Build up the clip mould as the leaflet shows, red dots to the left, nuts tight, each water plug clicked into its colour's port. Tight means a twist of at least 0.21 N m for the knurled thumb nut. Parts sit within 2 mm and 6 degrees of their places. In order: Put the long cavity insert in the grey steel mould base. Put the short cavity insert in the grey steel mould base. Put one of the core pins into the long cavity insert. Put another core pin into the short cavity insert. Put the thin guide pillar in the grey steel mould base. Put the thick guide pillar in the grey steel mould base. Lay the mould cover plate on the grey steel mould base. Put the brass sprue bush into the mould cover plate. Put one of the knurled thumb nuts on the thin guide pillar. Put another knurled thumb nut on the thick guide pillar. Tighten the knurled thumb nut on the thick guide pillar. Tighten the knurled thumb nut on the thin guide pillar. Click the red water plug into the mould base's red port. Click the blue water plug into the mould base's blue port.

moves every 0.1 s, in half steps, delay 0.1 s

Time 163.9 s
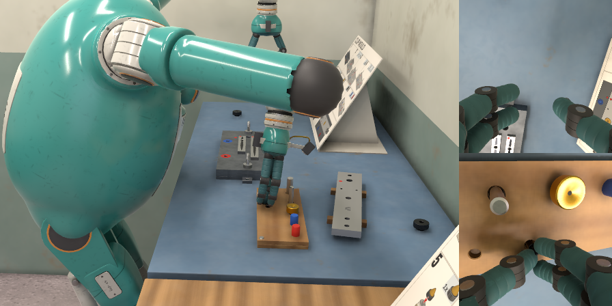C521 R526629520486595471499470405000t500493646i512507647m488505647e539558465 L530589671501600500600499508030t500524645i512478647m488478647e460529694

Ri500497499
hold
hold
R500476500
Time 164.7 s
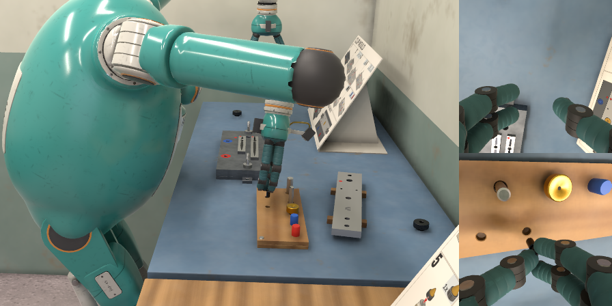C521 R526619522487595471504471404000t500494645i512507647m488503646e540553466 L530589670501600500600499508030t500524645i512478647m488478647e460529694

R483472621519424502500e541498613
R482492638518414500500e537512633
R480500638515412499500e526514636
R482498638512412497500
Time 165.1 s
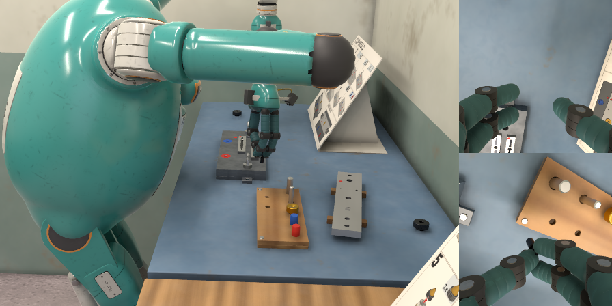C521 R523611546499598478553482417000t500494645i512507647m488503646e547551488 L530589671500600500600500508030t500524645i512478647m488478647e460530694

R481500636508412494500
R482502638506410490500
R484502637504410489500
R484500637500410487500
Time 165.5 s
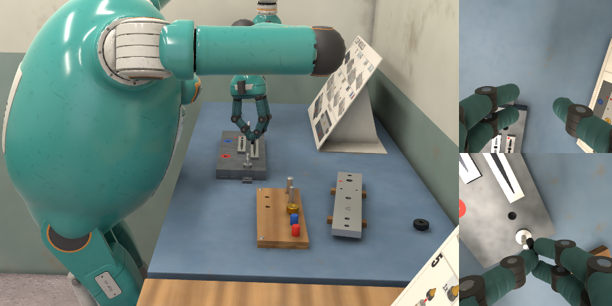C521 R520611576514598488592483466000t500494645i512507647m488503646e547552518 L530589671500600500600499508030t500524645i512478647m488478647e460529694

R484502637498412486500
R486512627495420485500
R489526610494430483500
R492540571497454488500
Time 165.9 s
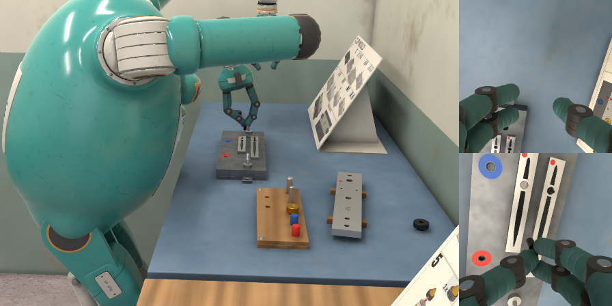C521 R517612604527596497593474528000t500494645i512507647m488503646e539549543 L530589671500600500600499508030t500524645i512478647m488478647e460529694

R497546530499478494500
R503534507
hold
hold
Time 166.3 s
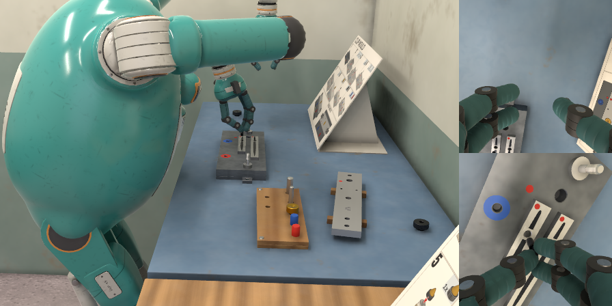C521 R516620614533594501583470548000t500494645i512507647m488503646e534552551 L530589671500600500600499508030t500524645i512478647m488478647e460529694

hold
R500508500
R499514503
R499516503
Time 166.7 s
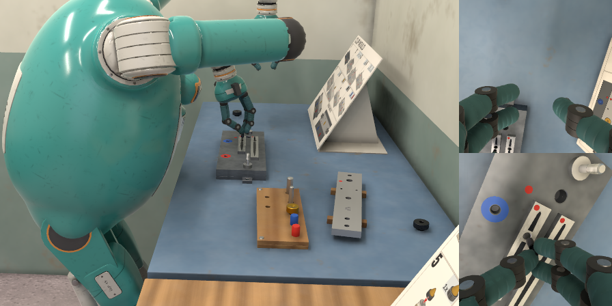C521 R516621614533594502583470548000t500494645i512507647m488503646e534552551 L530589671501600500600499508030t500524645i512478647m488478647e460529694

R500514500
R499516498
R500516500
hold
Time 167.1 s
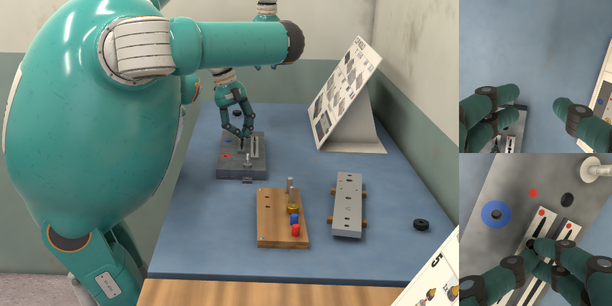C521 R516625615533594502583470547000t500494645i512507647m488503646e533554551 L530589671501600500600499508030t500524645i512478647m488478647e460529694

R500502500
hold
hold
Rt500502500m500498500
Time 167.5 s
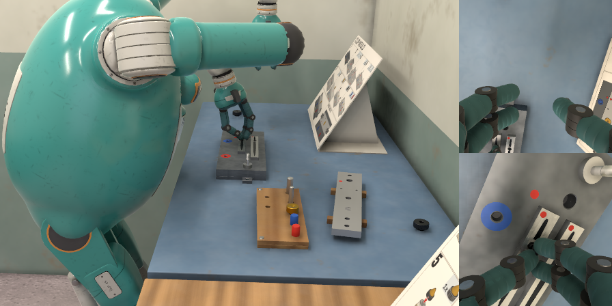C521 R516625615533594502583470547000t500494645i512507647m488503646e533555551 L530589671501600500600499508030t500524645i512478647m488478647e460529694

Rt500501500i500499500m500499500
Rt500499500i500501500m500501500
Rt500498500i500502500m500502500
Rt500496500i500504500m500504500
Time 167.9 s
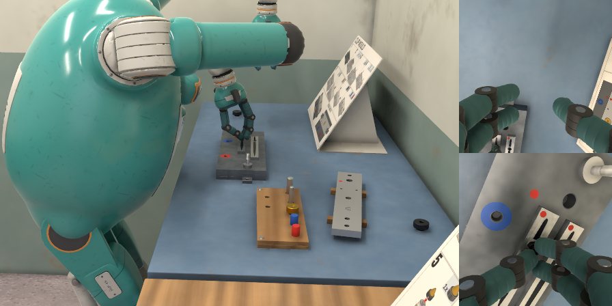C521 R516625615533594502583470547000t500493646i512508647m488504647e533555551 L530589671501600500600499508030t500524645i512478647m488478647e460529694

Rt500495500i500505500m500505500
Rt500492500i500505500m500507500
Rt500492500i500502500
Rt500493501i500501500m500504500
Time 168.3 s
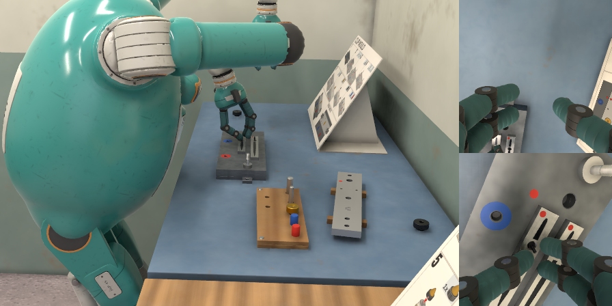C521 R516625615533594502583470547005t500489645i512513647m488510646e533555551 L530589671501600500600499508030t500524645i512478647m488478647e460529694

Rt500494501
hold
Rt500495502
hold
R500502500
hold
Rt500496502
hold
R500500500t500496503
R500480500
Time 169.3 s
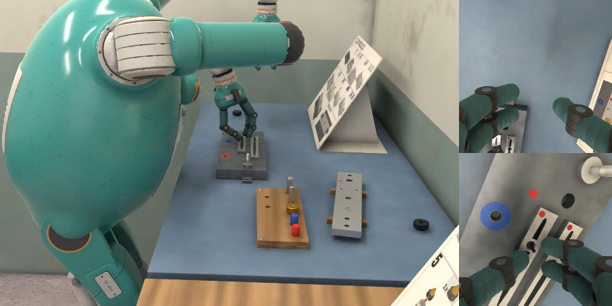C521 R516625615533594502583470547010t500486645i512513647m488513647e533554551 L530589671501600500600499508030t500524645i512478647m488478647e460529694

R502460495501504502500t500492502i500504500m500504500
R510450466507520505500t500497499
R518454436513542509500t500500498
R527472405517562512500
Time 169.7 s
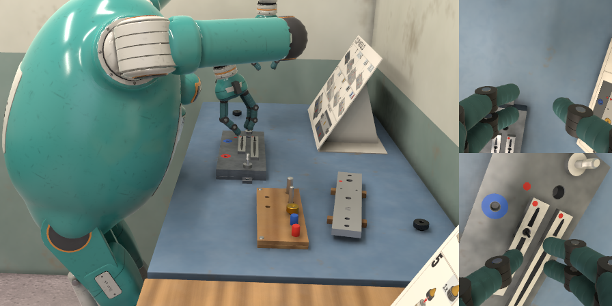C521 R516619614532595502584471545018t500480647i512515647m488514646e536551548 L530589671501600500600499508030t500524645i512478647m488478647e460529694

R533490384519576515500t500502499
R535498374519582515500t500501500
R535500374516584515500
R533500375514584515500
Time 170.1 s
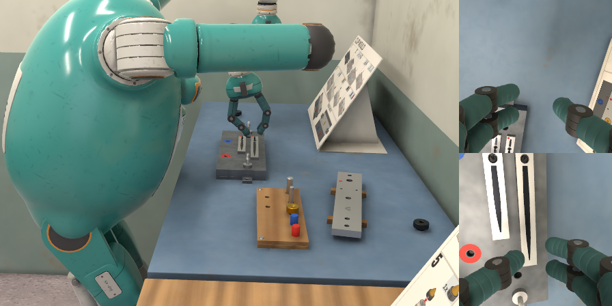C521 R522614592524597502597476497018t500482645i512517647m488517647e546552524 L530589671501600500600499508030t500524645i512478647m488478647e460529694

R533500375512584516500
R536500376510584515500
R536502376509584514500
R535502374507584514500
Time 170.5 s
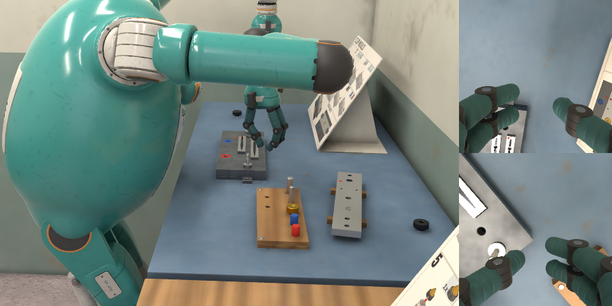C521 R529614562513599501573491433018t500482646i512517647m488517647e548556492 L530589671501600500600499508030t500524645i512478647m488478647e460529694

R533500375505584515500
R532500382502578513500
R528506398499570512500
R520520431500548509500e456484441
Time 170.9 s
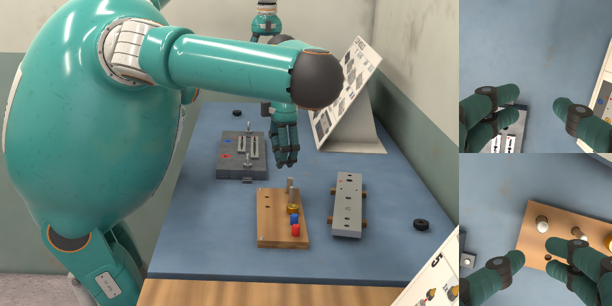C521 R536614535504600501522500402018t500482646i512517647m488517647e537553461 L530589670501600500600499508030t500524645i512478647m488478647e460529694

R511532463498526505500
R504524485
hold
R500502500
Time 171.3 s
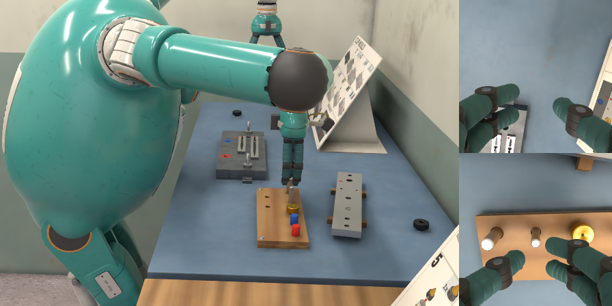C521 R538619525499600500497500400018t500482646i512517647m488517647e530552452 L530589671501600500600499508030t500524645i512478647m488478647e460529694

hold
hold
hold
R501512502
R499526503
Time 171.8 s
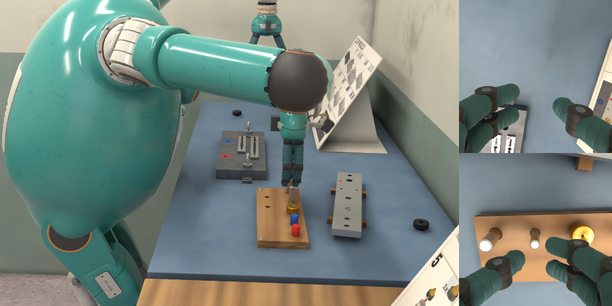C521 R538619525500600500498500400018t500482646i512517647m488517647e530552452 L530589671501600500600499508030t500524645i512478647m488478647e460529694

R498532501
R499528498
R500516500
hold
